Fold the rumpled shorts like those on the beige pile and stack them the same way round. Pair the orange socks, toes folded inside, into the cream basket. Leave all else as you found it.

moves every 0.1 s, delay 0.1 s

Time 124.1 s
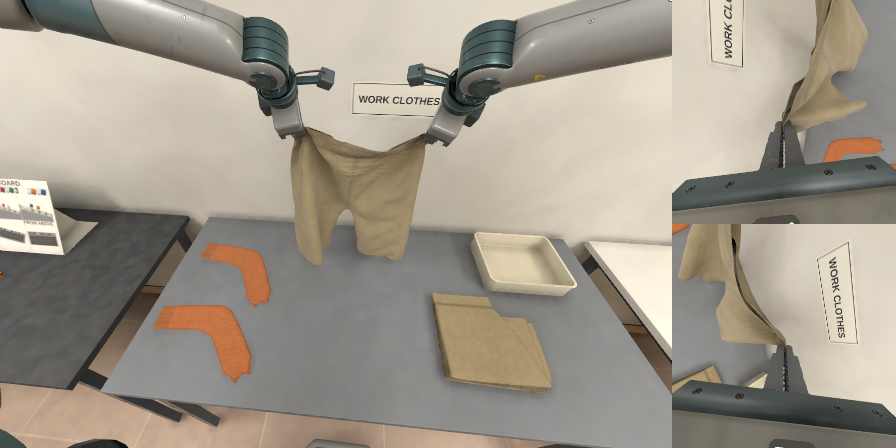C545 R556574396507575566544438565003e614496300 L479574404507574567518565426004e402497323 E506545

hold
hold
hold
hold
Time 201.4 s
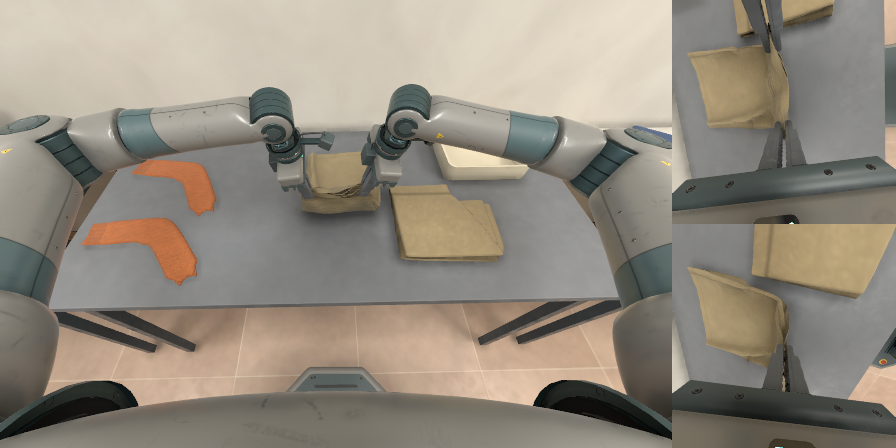C555 R518630370480596519506521402005e612572327 L483630368514597521506521402007e392568330 E500554

hold
hold
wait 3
R500489506501501500500 L500490506501501500500
R500479512502501500500 L500480512502502500500
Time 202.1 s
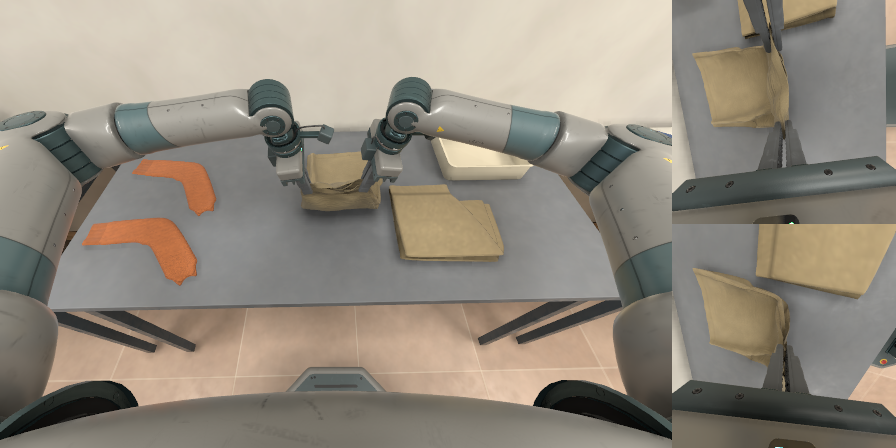C555 R518629371480596519506521402005e612571328 L483628369514597522506521402007e392566331 E500554

R500471517503502500500 L500472518503502500500
R501470518503502499500 L500470519
R501470518503502499500 L500470519503501500500
R501469518503501500500 L500469520503501500500
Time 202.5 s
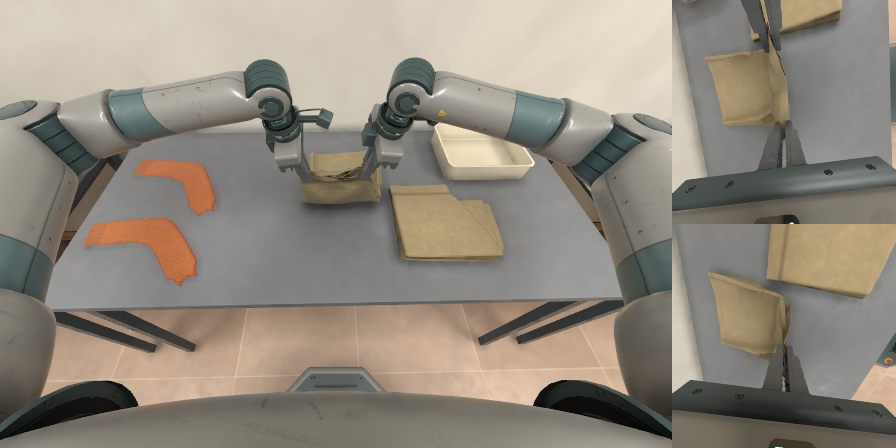C555 R518621376480596522504523403005e610566330 L483621374514596523504523403007e393562332 E500554

R501469518503501500500 L500469519503502500500
R501469518503501500500 L500469519503502500500
R500470518503502500500 L500470519503501500500
R500469518503502500500 L499470519503501500500e507482504
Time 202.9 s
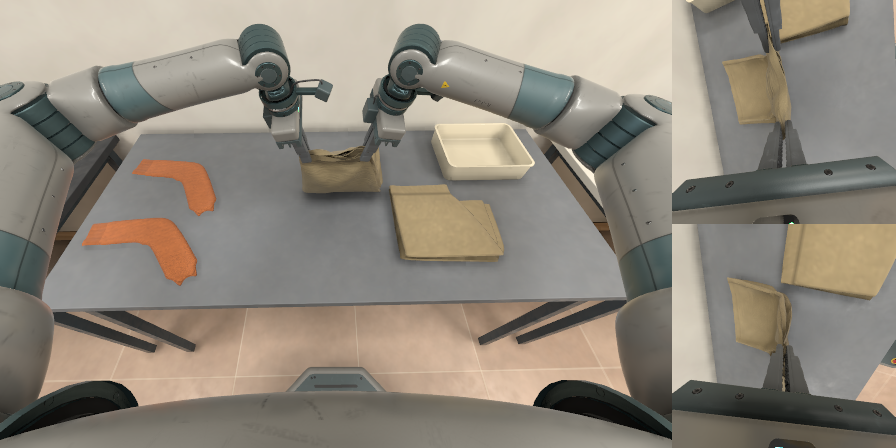C555 R519611382480595525503526403005e608560331 L483611381515595526503526403007e394556333 E500554

R500469518503502500500 L499470520503501500500
R500469518503501500500 L499469519503502500500
R501469517503501500500 L500469519503502500500
R501468517503501500500 L500468517503501500500
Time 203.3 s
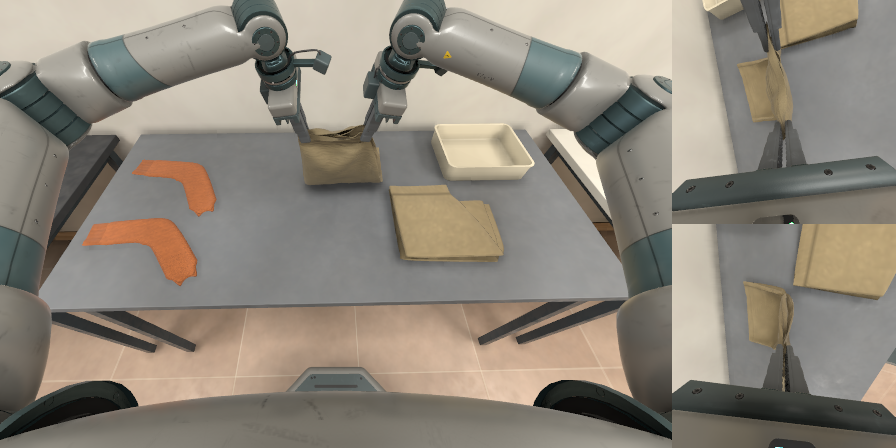C555 R519601389481594528501529404005e606555333 L482601388515595529501529404007e396551334 E500554

R500466515504501500500 L500466516504501500500
R500464514505501500500 L499465515504500500500
R500462513505501500500 L499463513505500500500
R500461512505501500500 L500462512505500500500
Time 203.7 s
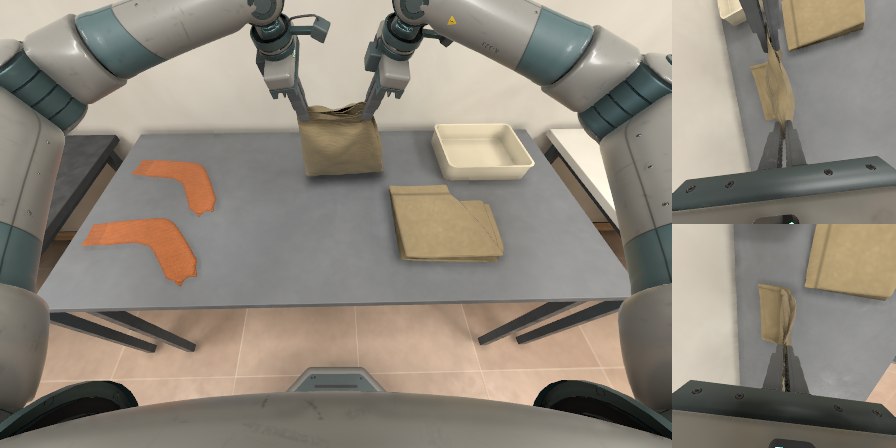C555 R519590395481593532501532405005e604549334 L482590395516594532500532405007e398545334 E500554

R500462511504500500500 L500461511505500500500
R500461512504500499500 L500461512504500500500e509477501
R500461511504500500500 L500461512504500500500e509479501
R500460511505500500500 L499461512505500501500e510479501
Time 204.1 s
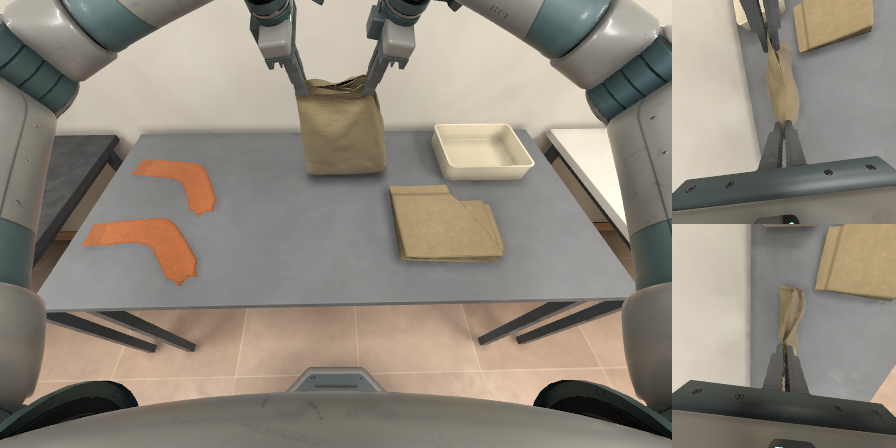C555 R519577399481591536500537407005e601542334 L483577399516592536500537407007e400538335 E500554

R501461510505500500500 L499461510505500501500e509480500
R500461508505500500500 L500461508505500500500
R500461506504500500500 L500461505504500500500
R500461503504500500500 L500461502503500500500
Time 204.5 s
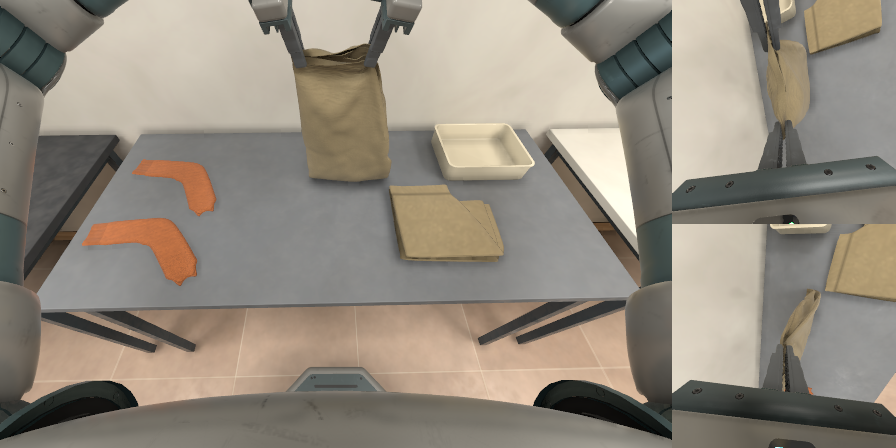C555 R519564404481589540500541409005e599534335 L482564403516590541500541409007e403530334 E500554

R500460500 L500461500503500500500
R500461497503500500500 L500460498503500500500
R500460496 L500461497503500500500
R500461496503500500500 L500461496503500500500
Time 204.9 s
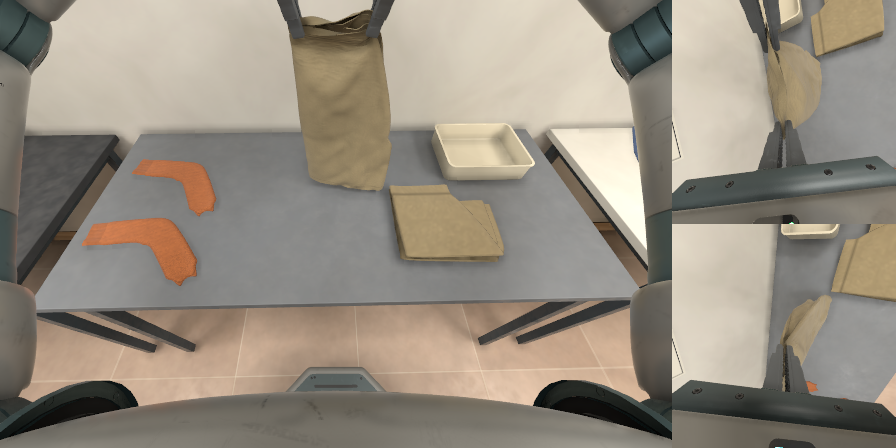C555 R519551404481588543500544410005e597527334 L482551404516589544500544410007e405524334 E500554

R500460497 L500461496
R500463497503501499500 L499463497502500500500
R500473497 L500473497502500500500
L499486498
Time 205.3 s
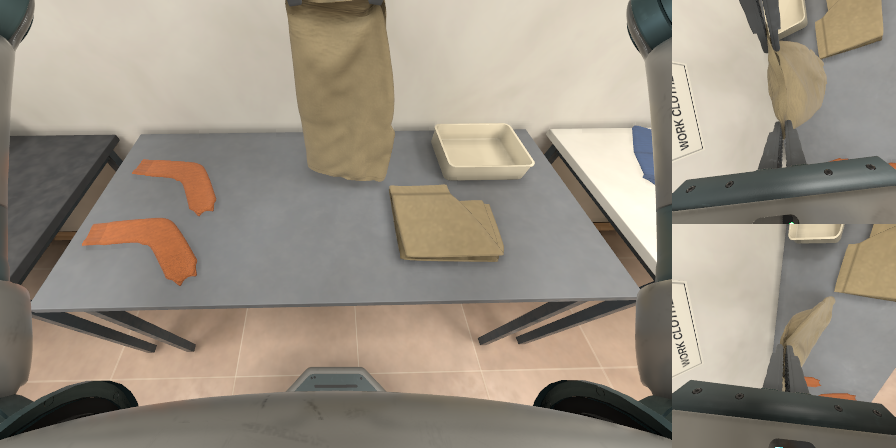C555 R519538404481587545500546411005e594520333 L483538404516588546500546411007e407517332 E500554

R500495498501500500500
hold
hold
hold
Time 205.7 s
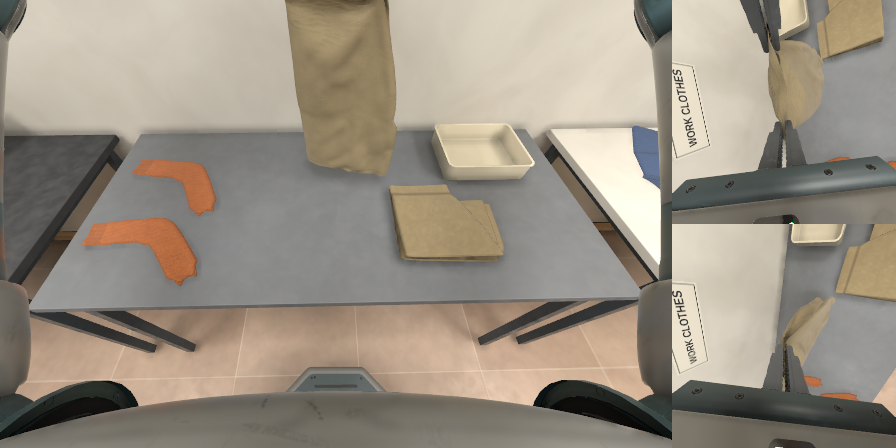C555 R519534404481587547500547412005e594518332 L482535404516587547500547412007e408515332 E500554

hold
hold
hold
hold
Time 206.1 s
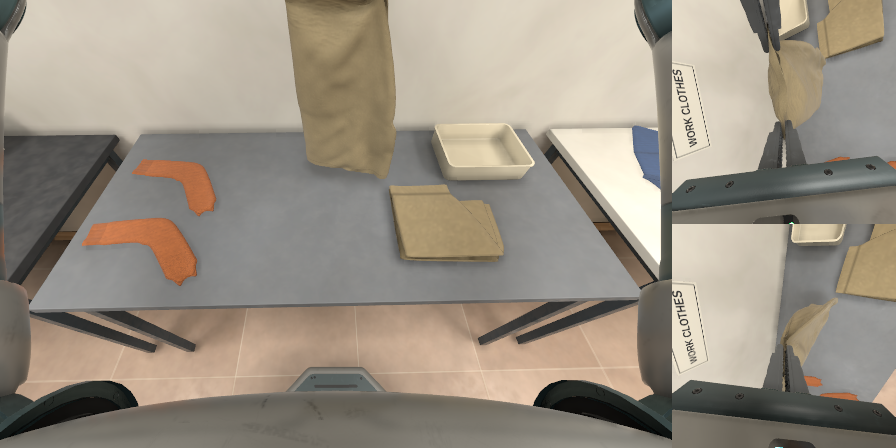C555 R519534404481586547500547412005e594518332 L482535404516587547500547412007e408515332 E500554

hold
hold
hold
hold
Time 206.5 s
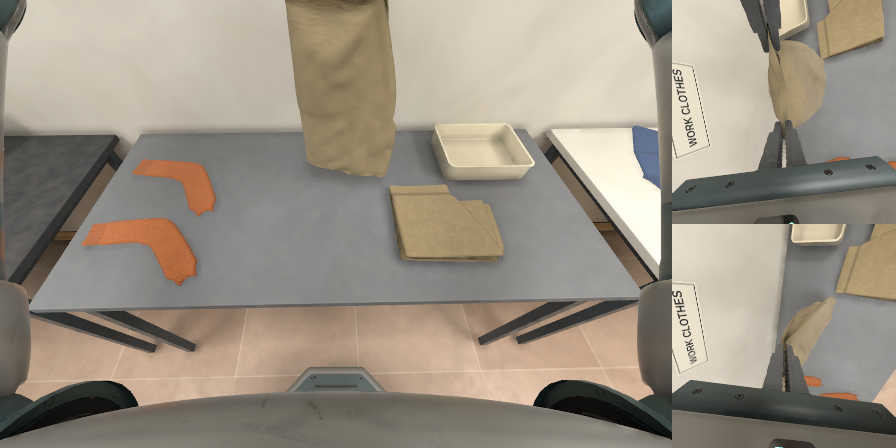C555 R519534404481586547500547412005e594518332 L482535404516587547500547412007e408515332 E500554

hold
hold
hold
hold
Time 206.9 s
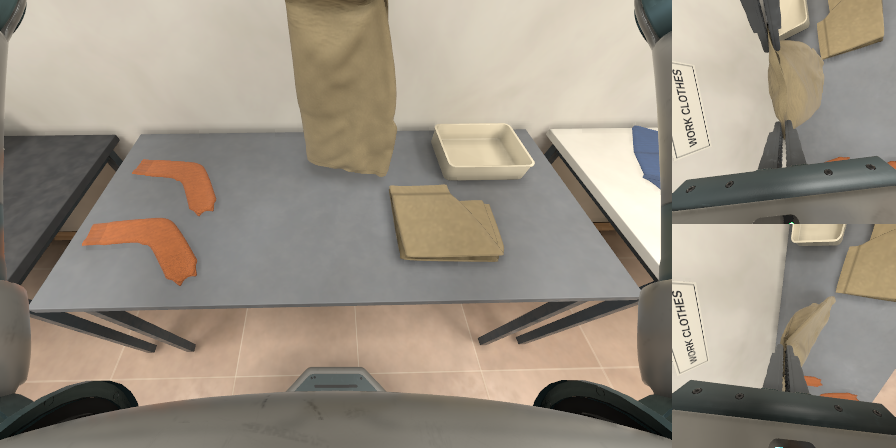C555 R519534404481586547500547412005e594518332 L482535404516587547500547412007e408515332 E500554

hold
hold
hold
hold
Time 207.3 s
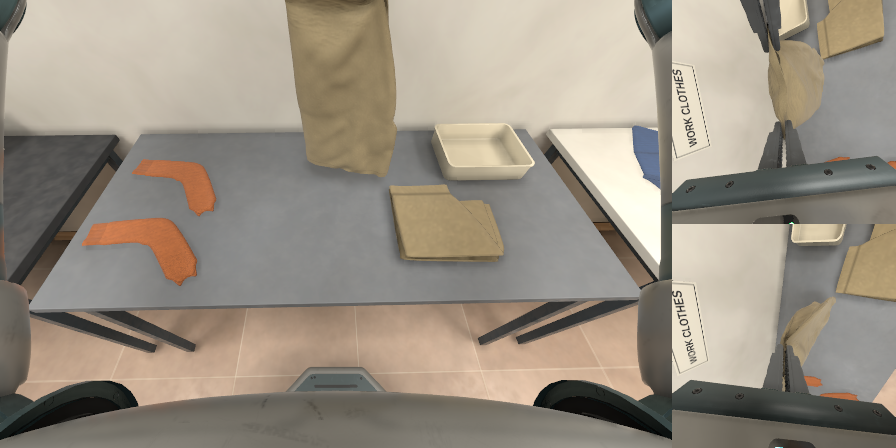C555 R519534404481586547500547412005e594518332 L482535404516587547500547412007e408515332 E500554

hold
hold
hold
hold
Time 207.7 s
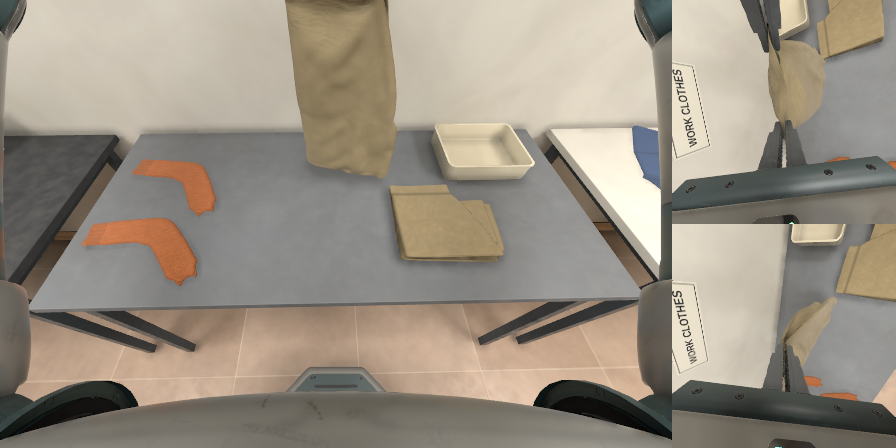C555 R519534404481586547500547412005e594518332 L482535404516587547500547412007e408515332 E500554

hold
hold
hold
hold
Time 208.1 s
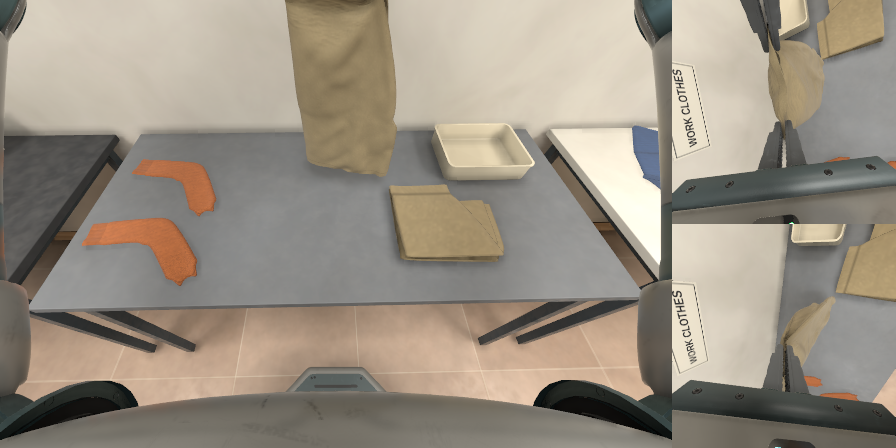C555 R519534404481586547500547412005e594518332 L482535404516587547500547412007e408515332 E500554

hold
hold
hold
hold
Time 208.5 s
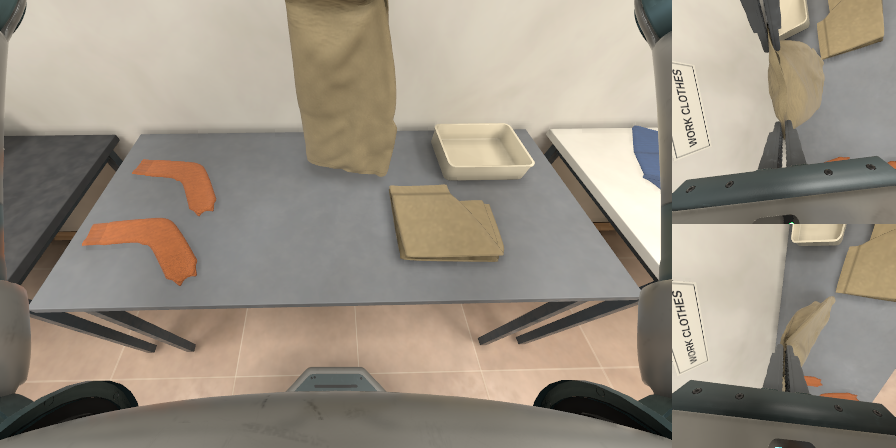C555 R519534404481586547500547412005e594518332 L482535404516587547500547412007e408515332 E500554

hold
hold
hold
hold
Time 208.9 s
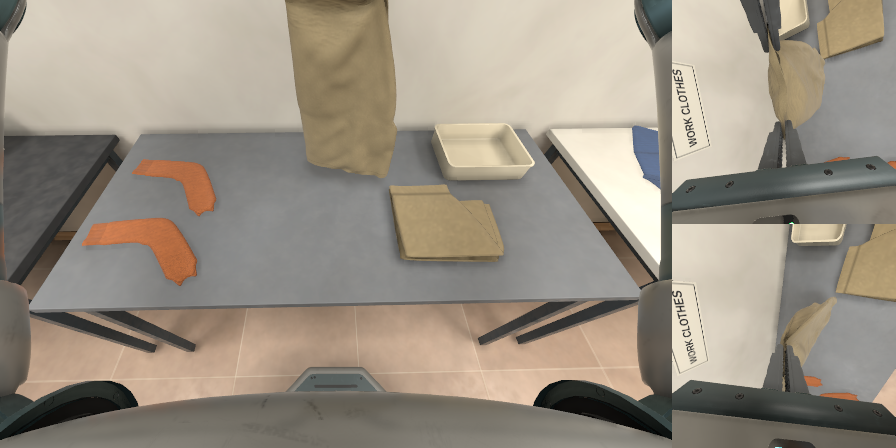C555 R519534404481586547500547412005e594518332 L482535404516587547500547412007e408515332 E500554

B500495500
B500485500
B500473501
L507498498 B500461501
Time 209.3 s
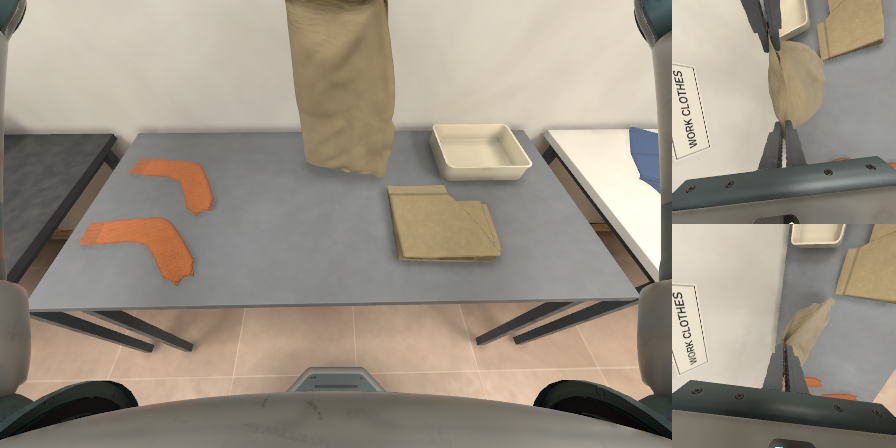C555 R519534404482587547500547412005e594518332 L483535404517587547500547412007e408515332 E500554

B500451500
B500444500
B500440501
B500437501
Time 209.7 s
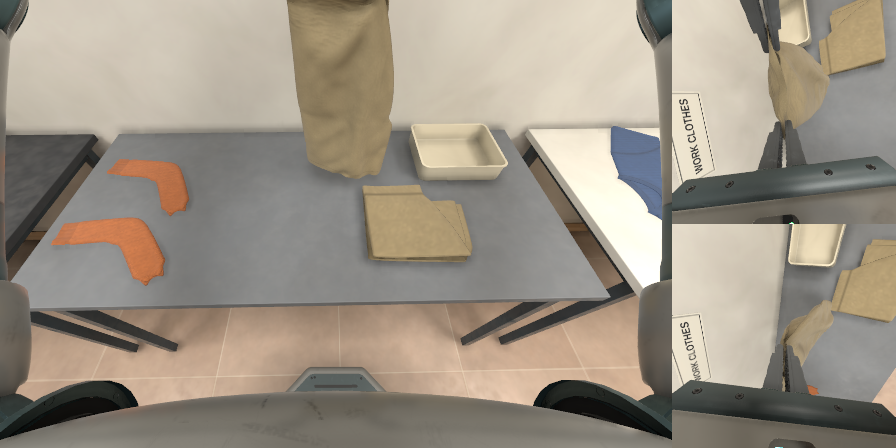C555 R519534404481586547500547412005e591518332 L483535403516587547500547412007e405515332 E500554

B500437501
B501440501
B501444501
B500451500
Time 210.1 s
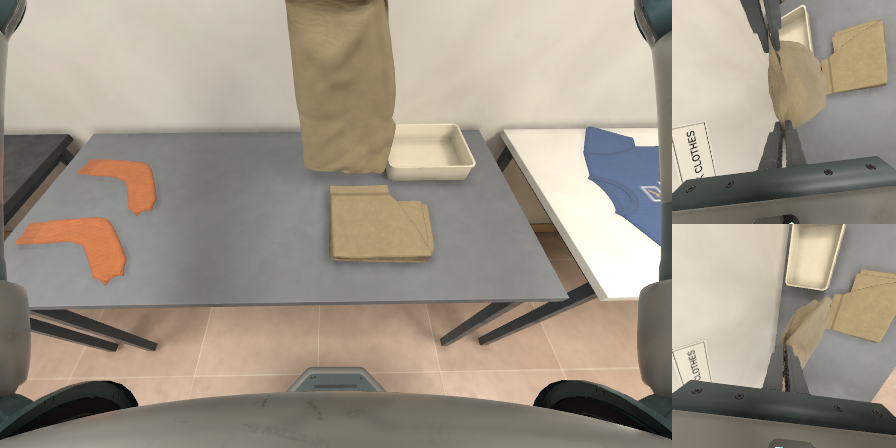C555 R518534404481586547500547412005e590518332 L482534404516587547500547412007e404515332 E500554

B500460500
B500471500
B500483501
L494499499500500500500
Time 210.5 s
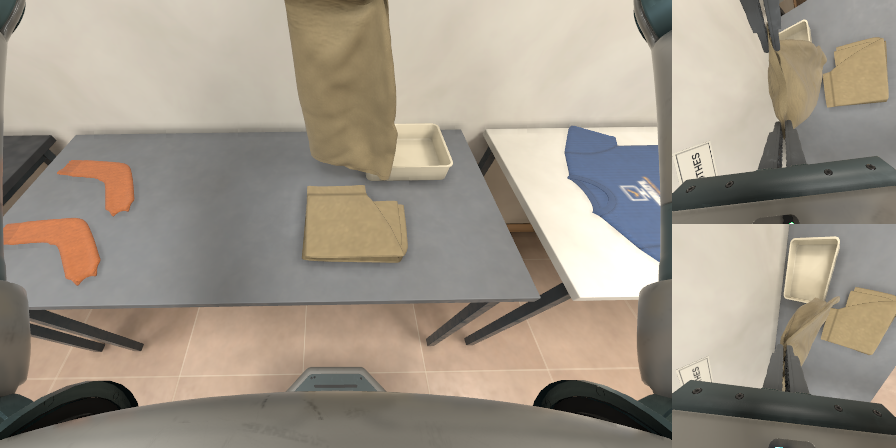C555 R518534404481586547500547412005e591518332 L482535403516587547500547412007e405515332 E500554

hold
hold
hold
hold
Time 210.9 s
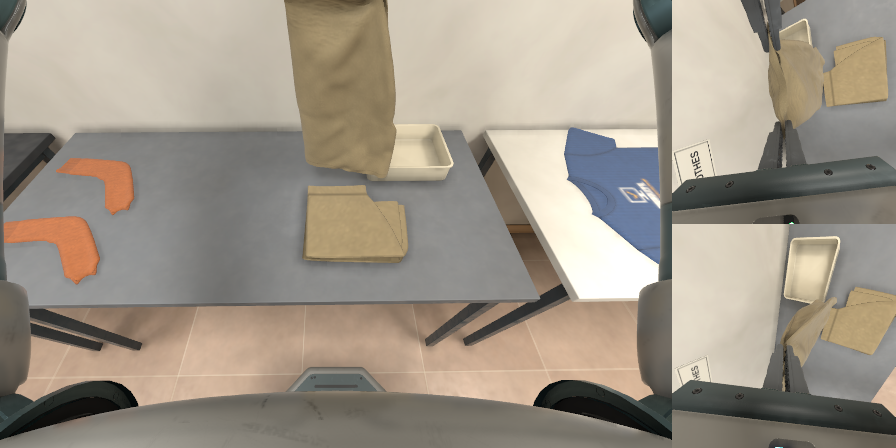C555 R518534404482587547500547412005e594517332 L482535404516587546500547412007e409515332 E500554

hold
hold
hold
hold
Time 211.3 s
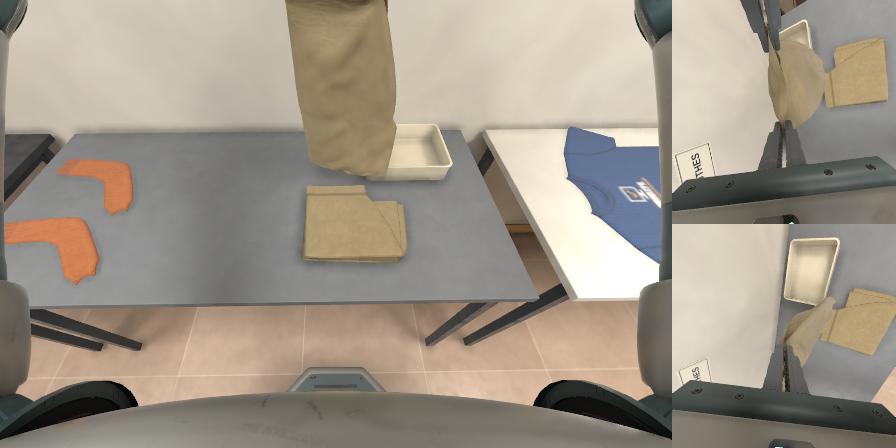C555 R519534404481586547500547412005e593518332 L482535404516587546500547412007e408515332 E500554

hold
L500499498
hold
hold
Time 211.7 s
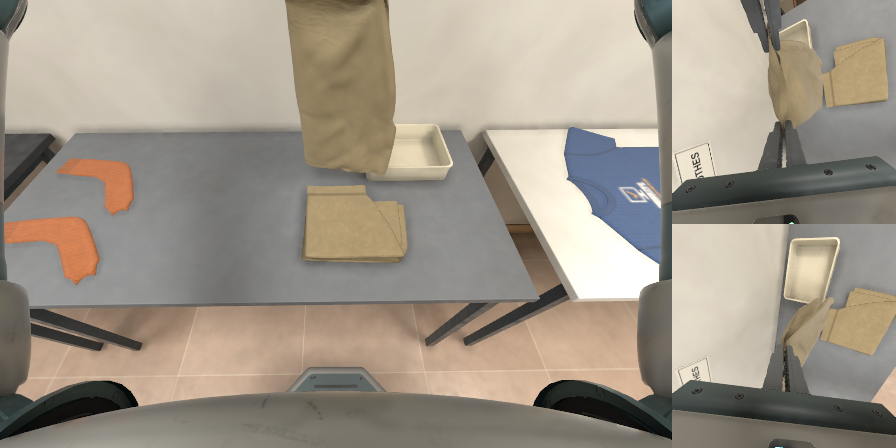C555 R519534404481587547500547412005e594518332 L482535404516587546500547412007e408515332 E500554

hold
hold
hold
hold
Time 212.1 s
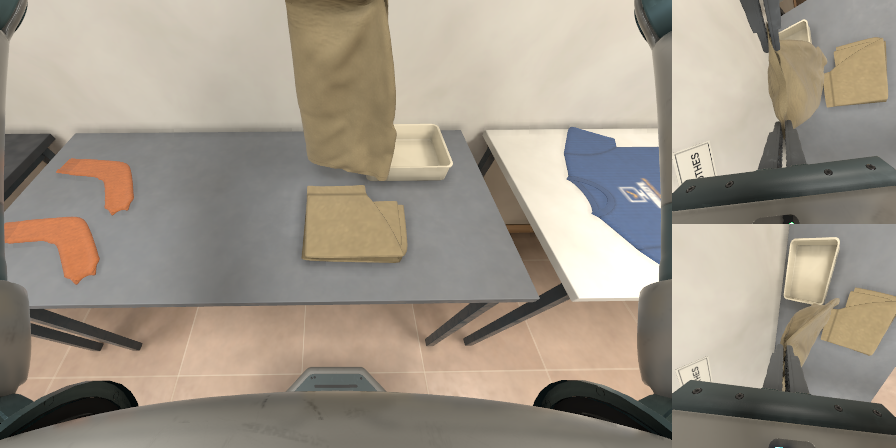C555 R519534404481586547500547412005e594518332 L482535404516587546500547412007e408515332 E500554

hold
hold
hold
hold
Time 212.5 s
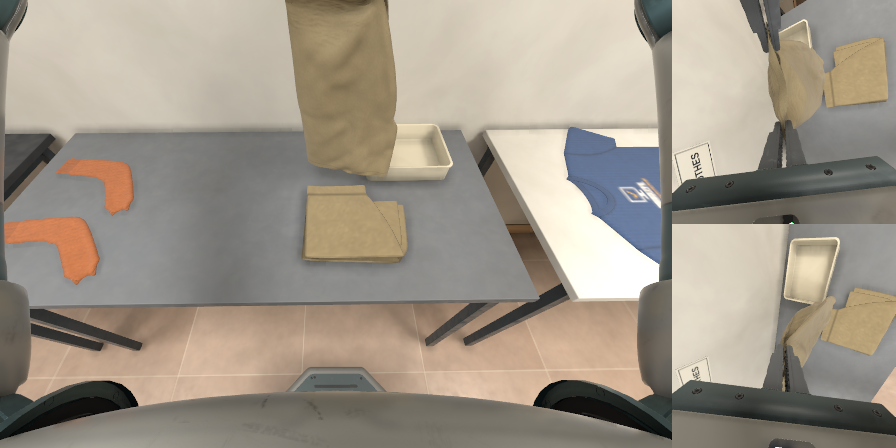C555 R519534404481586547500547412005e594518332 L482535404516587546500547412007e408515332 E500554

hold
hold
hold
hold
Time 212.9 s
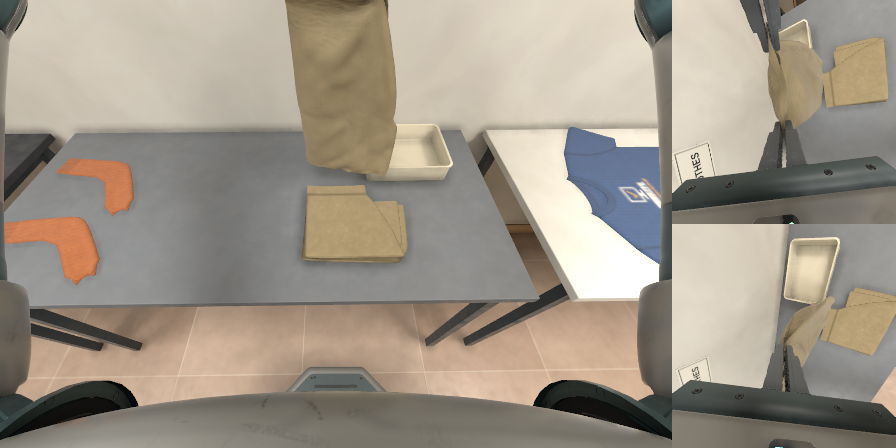C555 R519534404481586547500547412005e594518332 L482535404516587546500547412007e408515332 E500554

hold
hold
hold
hold
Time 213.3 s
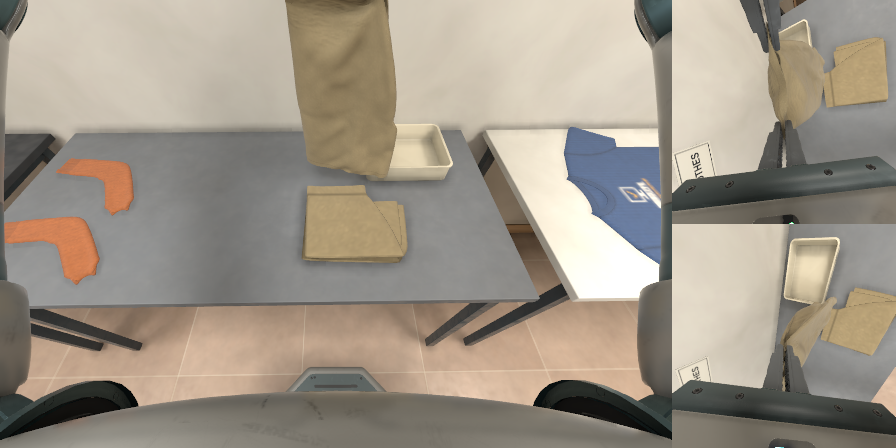C555 R519534404481586547500547412005e594518332 L482535404516587546500547412007e408515332 E500554

hold
hold
hold
hold
hold
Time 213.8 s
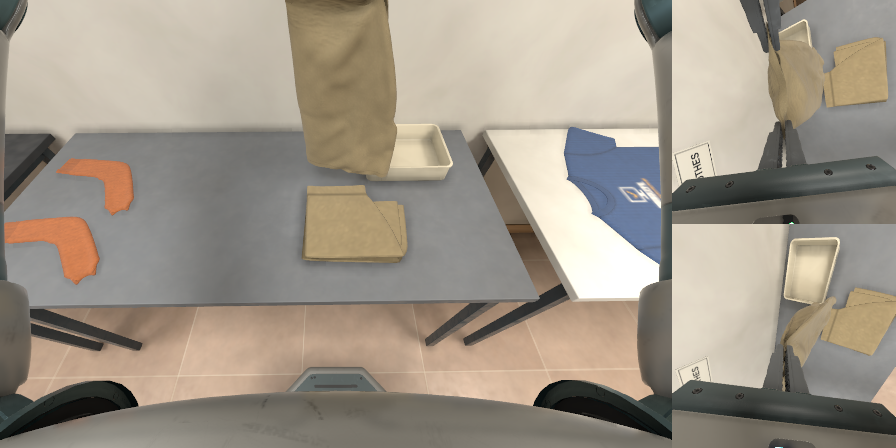C555 R519534404481586547500547412005e594518332 L482535404516587546500547412007e408515332 E500554

hold
hold
hold
hold
hold
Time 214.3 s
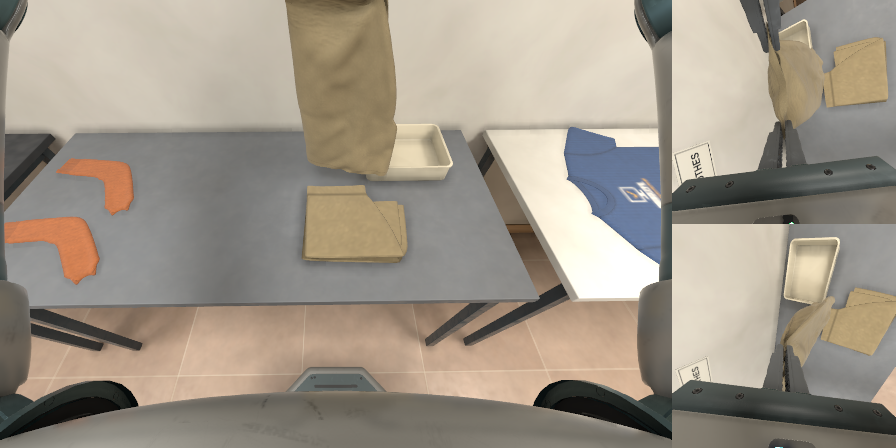C555 R519534404481586547500547412005e594518332 L482535404516587546500547412007e408515332 E500554

hold
hold
hold
hold
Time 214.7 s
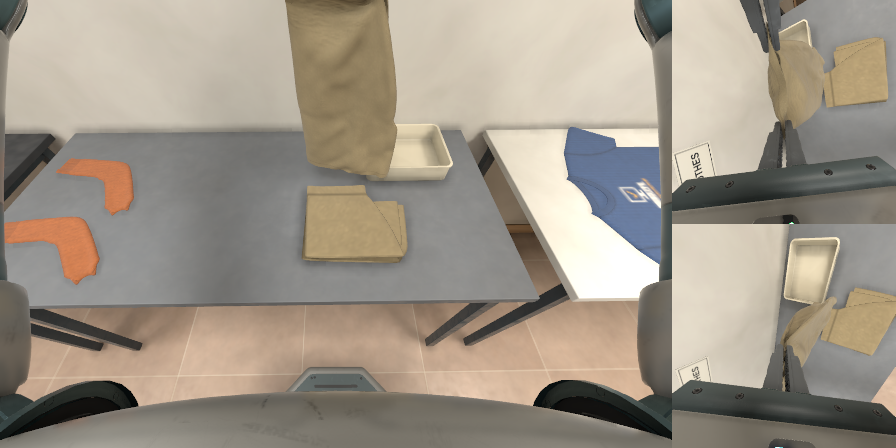C555 R519534404481586547500547412005e594518332 L482535404516587546500547412007e408515332 E500554

hold
hold
hold
hold
hold
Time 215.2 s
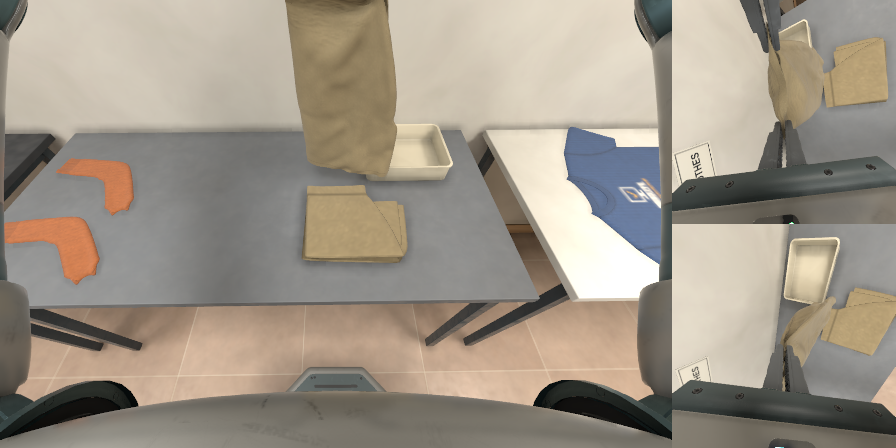C555 R519534404481586547500547412005e594518332 L482535404516587546500547412007e408515332 E500554

hold
R501507493500500500500 L500506494499500500500
R501515488498500500500 L500514489
R501522484497500500500 L500521485498500500500
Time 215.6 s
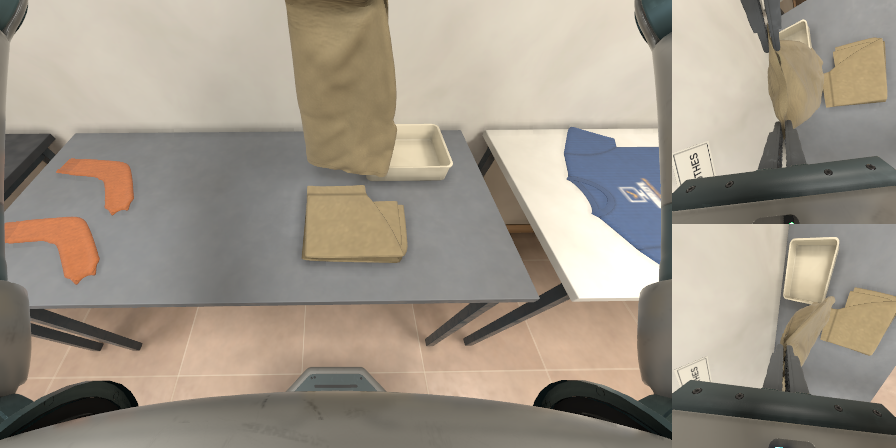C555 R519536403481587546500547412005e594518332 L483536403516588546500546411007e408515332 E500554

R501523482497501501500 L499523483497500500500
R501524480496501500500 L499523480496500500500
R501524478495500500500 L499524477495501500500
R501525475494500500500 L500524475495500500500
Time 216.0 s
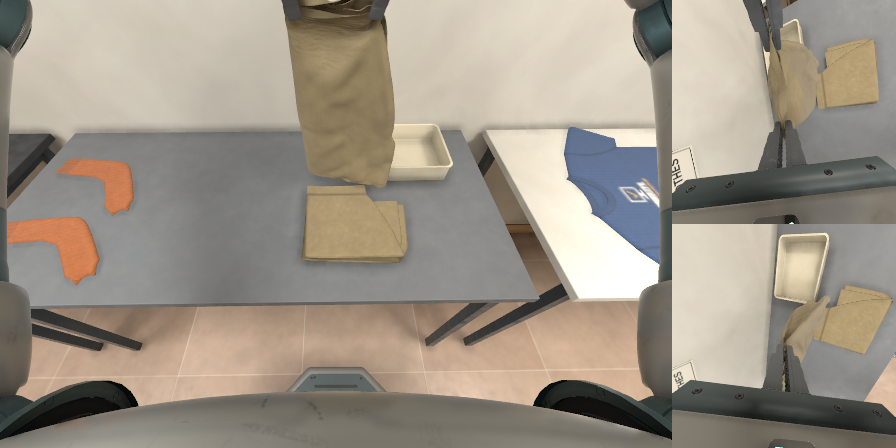C555 R519544397481588543499544410005e598523332 L482544397516589543500543410007e404520332 E500554

R500524474494500500500 L499524474494500500500
R500523472495500500500 L499523473495500500500
R500521472495500500500 L499521472495500501500
R501519472495500500500 L500520471495500501500
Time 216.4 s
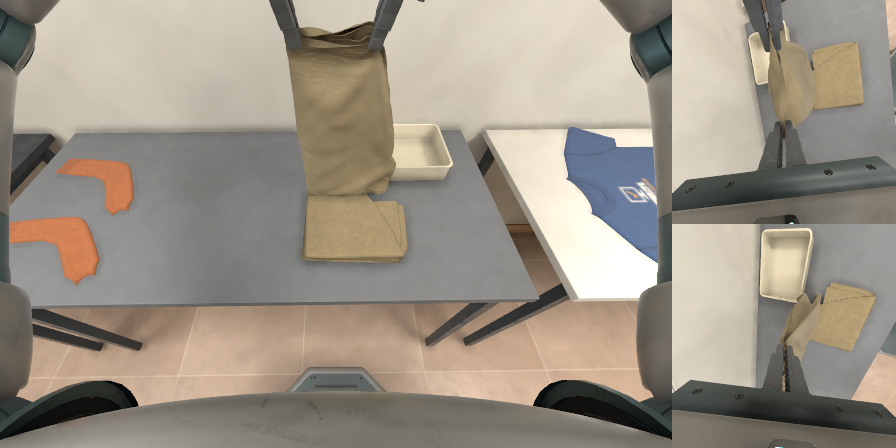C555 R519553388481591537499538407005e601527332 L482553389516591537500538407007e401524332 E500554

R501519471495500500500 L500519471495500500500e493508499
R501519471495500499500 L500518472495500500500
R500518472495500499500 L499518472495500500500
R500518471495500499500 L499519471495500500500
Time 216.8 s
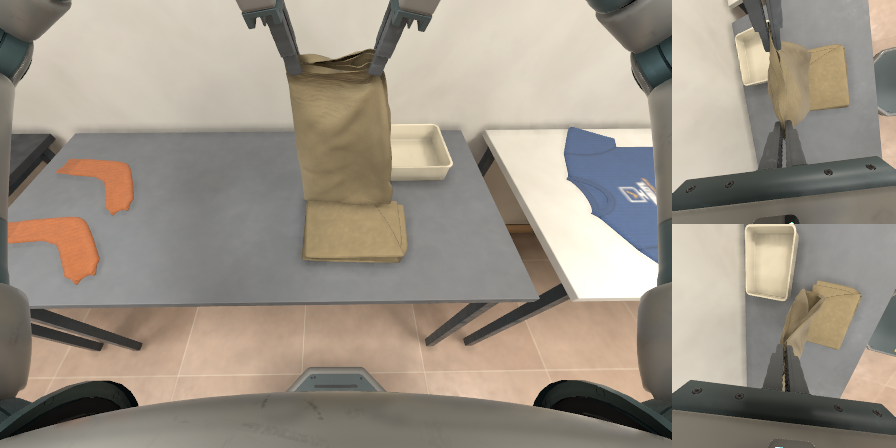C555 R519560379481593532499533406005e605531332 L482560379516593532500532405007e398527332 E500554

R500519471495500500500 L499520470496500500500
R500520470495500500500 L500520469495500500500
R501521469495500500500 L500521469495500500500
R501522468495500500500 L500521468495500501500
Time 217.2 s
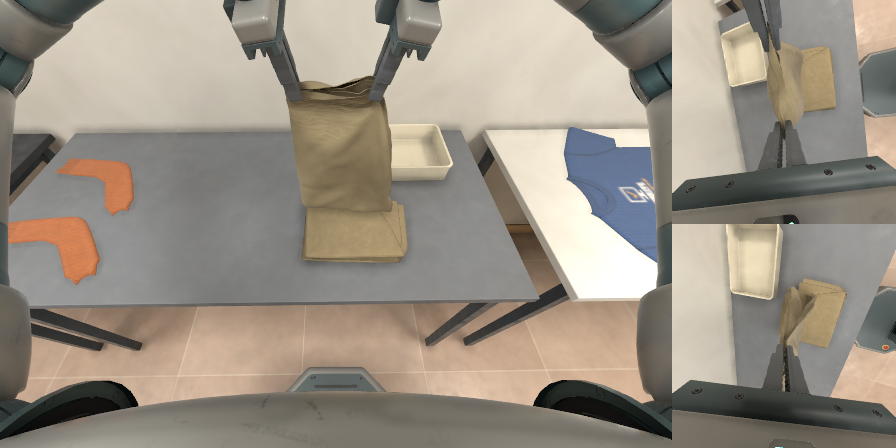C555 R519567370481594527499528404005e607535331 L482567370516595527500527404007e395531331 E500554

R500522468495500500500 L500523468495501501500
R500522468495500500500 L499523468495501500500
R500521469495500500500 L499522469495500500500
R500515477 L499515478496500500500
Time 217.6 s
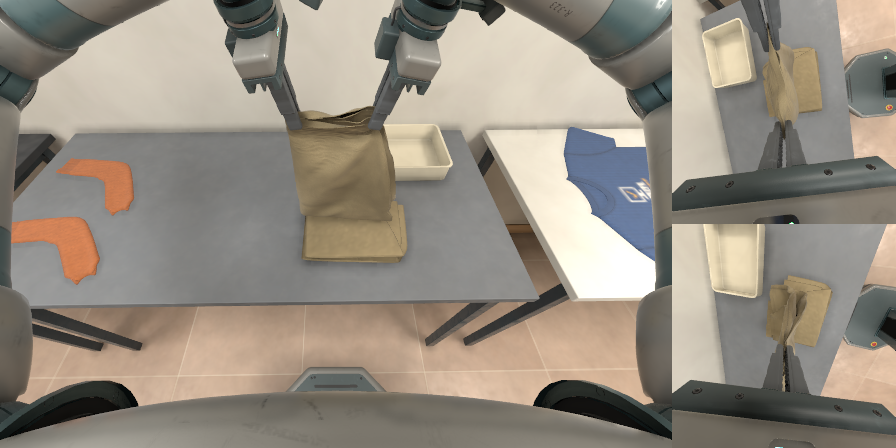C555 R519575359481596522499522403005e610539331 L482575359516596522499522402007e392535331 E500554

hold
L500501495
hold
hold
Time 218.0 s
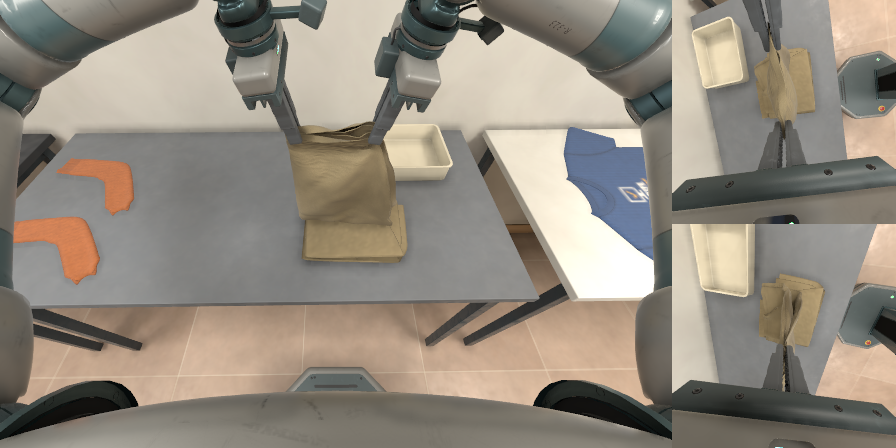C555 R519578355481596520499520402005e611541330 L482578355516597519500520402007e391538331 E500554

hold
hold
hold
hold
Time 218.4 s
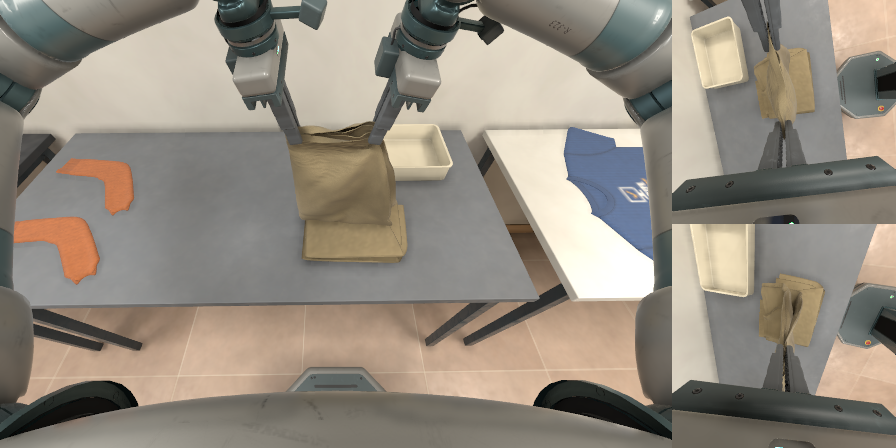C555 R519578355481596520499520402005e611541330 L482578355516597519499519402007e392538331 E500554

hold
hold
hold
hold
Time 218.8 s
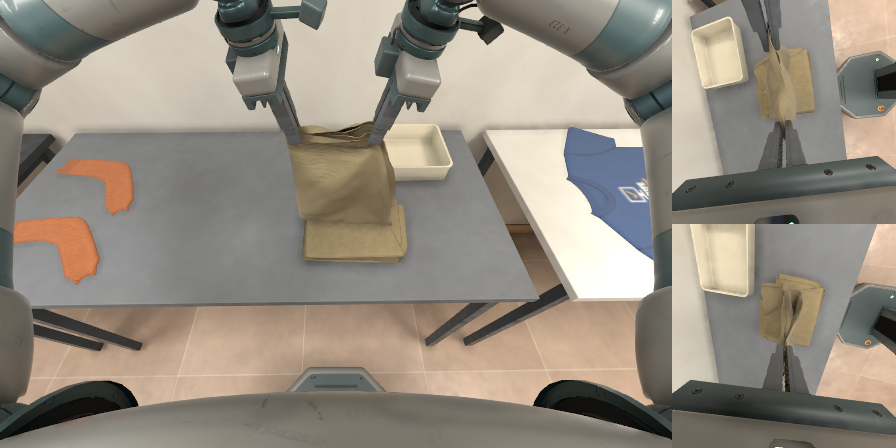C555 R519578355481596520499520402005e611541330 L482578355516597519499519402007e392538331 E500554

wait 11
R501499492498501499500 L500499493499501500500
R501499484497502499500 L500500488498502500500
R501498479496503500500 L500500484497503501500
R501498477496504500500 L500500482496504501500
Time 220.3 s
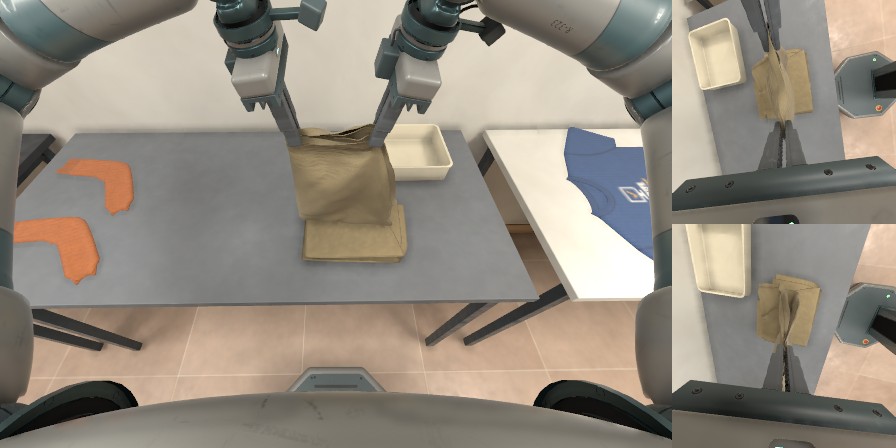C555 R519578352481597518498518402005e611541330 L482579353516597517498518402007e391538331 E500554

R501498477496504500500 L500500482496504500500
R501499478496504500500 L500500482496504500500
R500499478496503500500 L500500483496504500500
R500499478496503500500 L500500482496504501500
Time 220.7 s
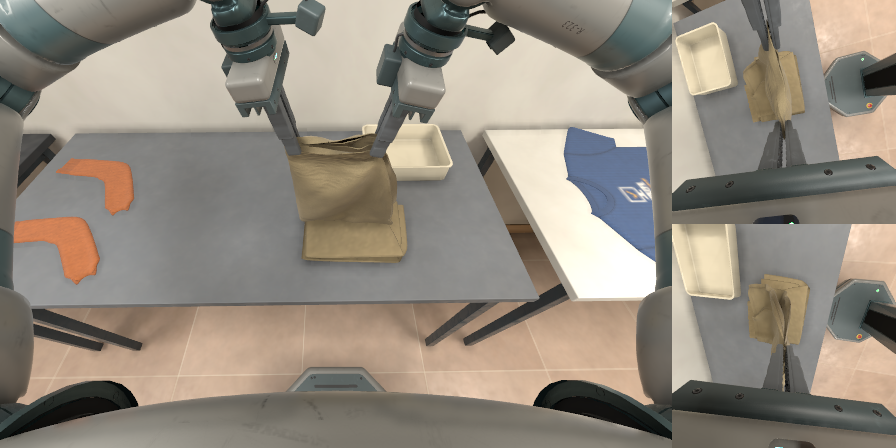C555 R519578345482597515493514401005e611540330 L482579347517598512493514401007e391538331 E500554

R501498477496503499500 L500500482496503501500e500499500
R501498478496504499500 L501500483497503501500e499499500
R501498484 L500499488498502500500e498499499
R500498491498501500500
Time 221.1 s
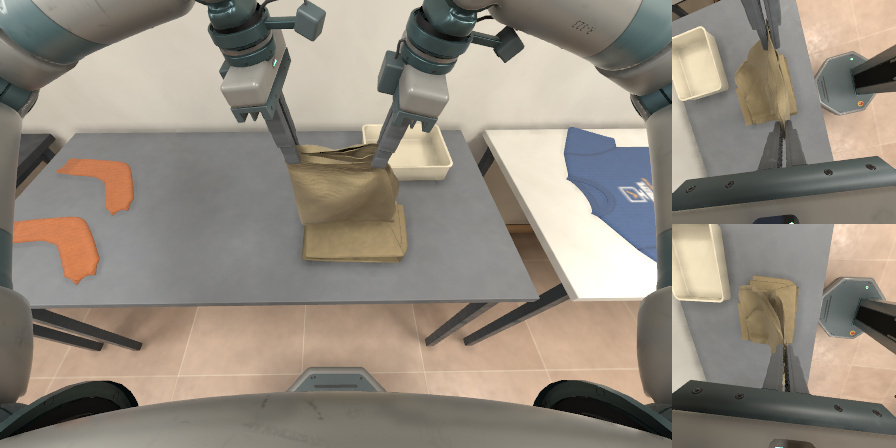C555 R519578338483598511489510401005e611539330 L483579342516598508489510401006e391538331 E500554

hold
hold
R501499499
hold
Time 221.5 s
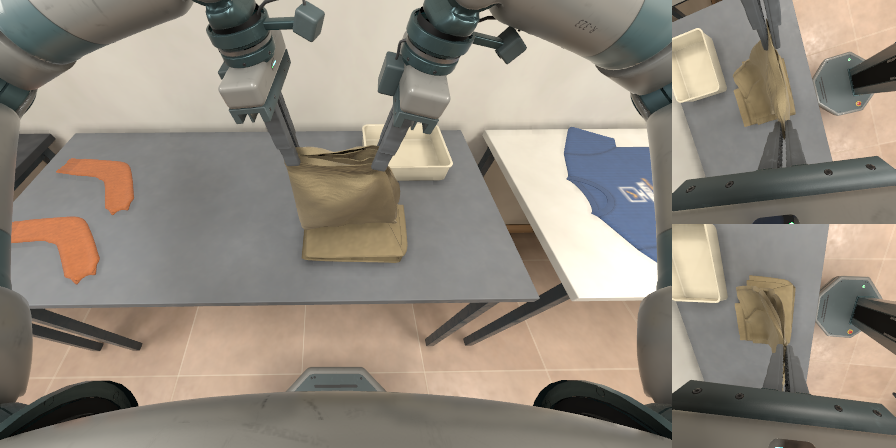C555 R519578337482598510489508401005e611539330 L483579341517598507489509401006e391537331 E500554

L500499498
hold
hold
hold
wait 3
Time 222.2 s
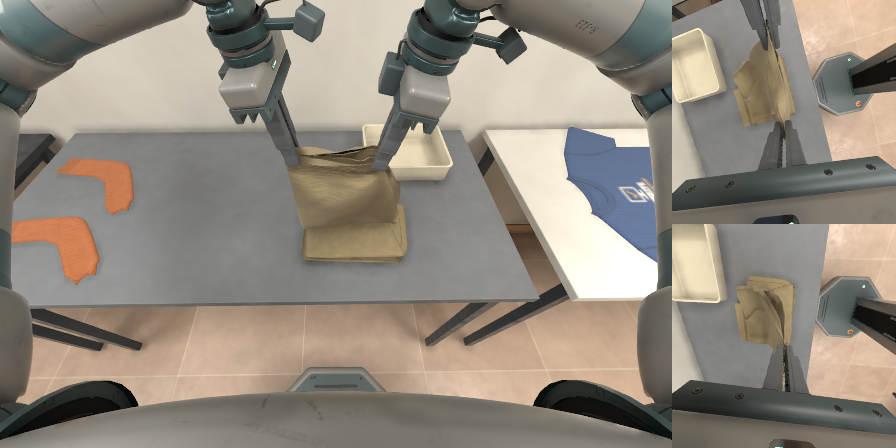C555 R519578337482598510489509401005e611539330 L483579341517598507489509401006e391537331 E500554

hold
hold
hold
hold
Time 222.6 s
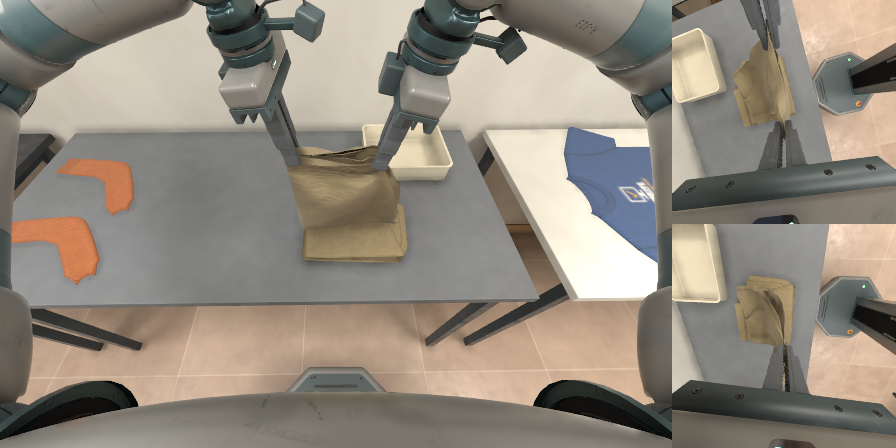C555 R519578337482598510489509401005e611539330 L483579341517598507489509401006e391537331 E500554

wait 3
R500502491499503500500 L500505494499503501500
R500505483498506500500 L501511490498505501500
R500508477497507500500 L502516486497507501500
R500508476497508501500 L503517485497508501500
